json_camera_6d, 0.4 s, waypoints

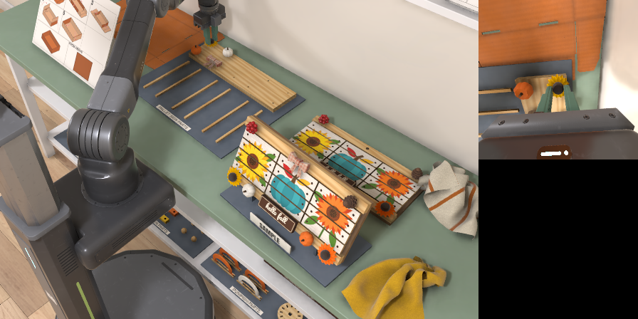R -100 -433 2018, 3 68 73, 72 -52 46, 22. Base. Camera 1229, -2 -68 -73
{"arm": {"position": [-0.100, -0.433, 2.018], "rotation": [-0.694, -0.510, 0.509, 0.719, -0.521, 0.459], "gripper": 0.022}, "base": [0.000, 0.000, 0.000]}

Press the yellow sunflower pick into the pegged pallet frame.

{"arm": {"position": [-0.100, -0.437, 2.013], "rotation": [-0.694, -0.510, 0.508, 0.719, -0.522, 0.458], "gripper": 0.000}, "base": [0.000, 0.000, 0.000]}
